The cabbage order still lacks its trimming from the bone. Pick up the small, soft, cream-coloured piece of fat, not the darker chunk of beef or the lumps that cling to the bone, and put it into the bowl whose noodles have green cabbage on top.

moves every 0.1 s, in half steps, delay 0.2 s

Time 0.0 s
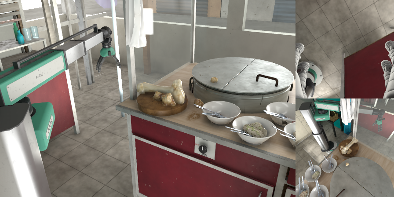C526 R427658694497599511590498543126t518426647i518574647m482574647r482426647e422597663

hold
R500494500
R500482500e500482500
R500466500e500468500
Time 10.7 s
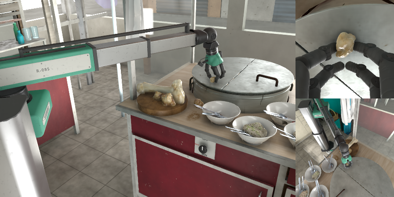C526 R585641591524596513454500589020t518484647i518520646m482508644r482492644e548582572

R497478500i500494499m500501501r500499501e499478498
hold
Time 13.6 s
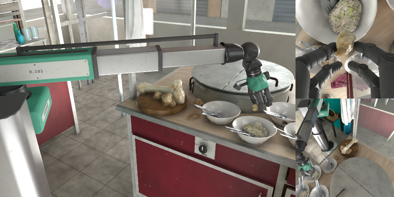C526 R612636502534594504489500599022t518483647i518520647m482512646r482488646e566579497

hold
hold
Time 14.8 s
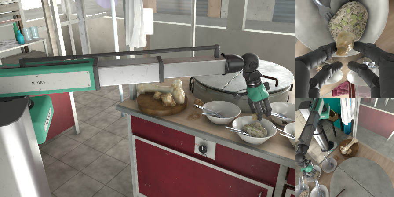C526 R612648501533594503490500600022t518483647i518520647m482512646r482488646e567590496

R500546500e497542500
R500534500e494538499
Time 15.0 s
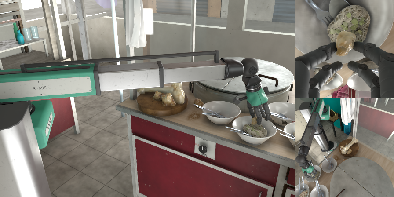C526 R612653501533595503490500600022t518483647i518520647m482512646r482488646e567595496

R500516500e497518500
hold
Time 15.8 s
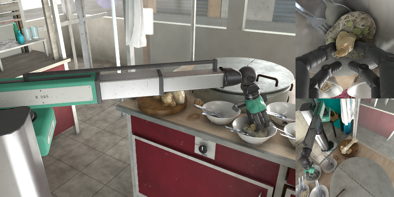C526 R612660501534594503490500600025t519481647i518522647m482515646r482485646e567602496

Rt500495500
Rt500499500i500502500m500503500
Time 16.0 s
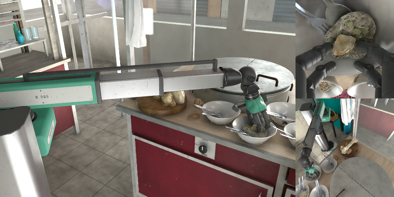C526 R612660501534594503490500600041t518472647i518528647m482526647r482474647e567602496

hold
hold
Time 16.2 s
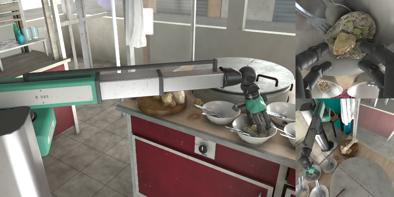C526 R612660501534594503490500600050t519467647i518533646m482532646r482468647e567602496

hold
R500496500
R500484500e500484500
R500468500e500468500
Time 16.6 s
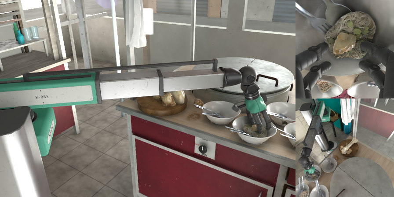C526 R612660501534594503490500600050t519467647i518533646m482533647r482467647e567602496

R500454500e497460500
R500446500e494456499
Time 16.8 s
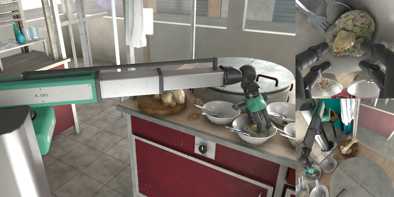C526 R612658501534594503490500600050t519467647i518533646m482533647r482467647e567601496

R500444500e492456499
R500446500e497458500
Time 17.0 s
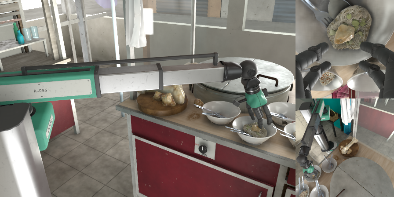C526 R613653501535594503490500600050t519467647i518533646m482533647r482467647e566596496

R500450500e500458500
R500458500e504458499
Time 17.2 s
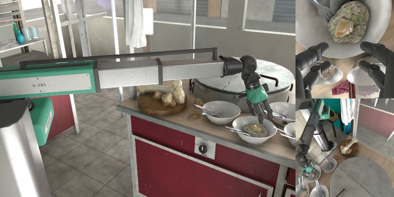C526 R613647501535593503490500600050t519467647i518533646m482533647r482467647e566591496

R500472500e506470501
hold
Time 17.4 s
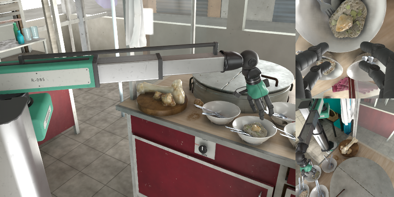C526 R612642501535594503490500600050t519467647i518533646m482533647r482467647e566586496

hold
hold
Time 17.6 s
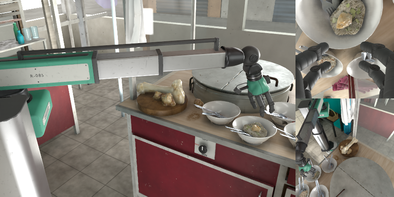C526 R612640501534594503490500600050t519467647i518533646m482533647r482467647e567582496

hold
hold
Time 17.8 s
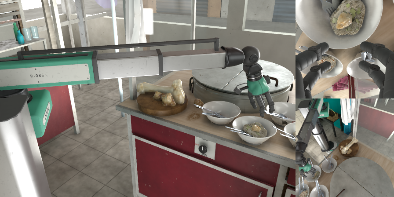C526 R612640501534594503490500600050t519467647i518533646m482533647r482467647e567582496

hold
hold
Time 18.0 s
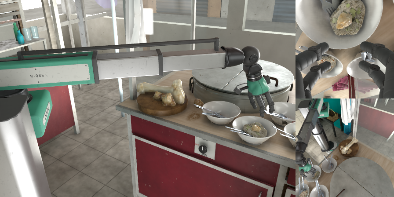C526 R612640501534594503490500600050t519467647i518533646m482533647r482467647e567582496

hold
hold
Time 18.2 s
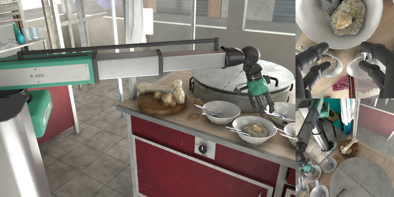C526 R612640501534594503490500600050t519467647i518533646m482533647r482467647e567582496

hold
hold
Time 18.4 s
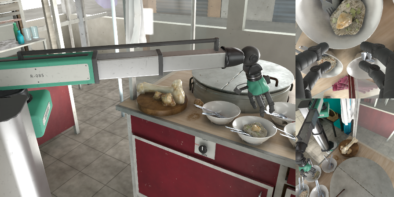C526 R612640501534594503490500600050t519467647i518533646m482533647r482467647e567582496

done
